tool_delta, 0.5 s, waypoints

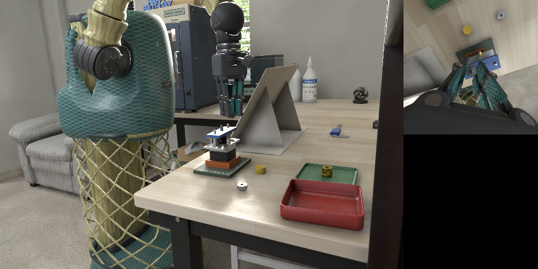R 73 129 823, 0 100 0, -93 0 -36, 20. Camera 1054, -1 23 97, 100 6 0

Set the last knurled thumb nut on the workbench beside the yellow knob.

R609508555500500579492
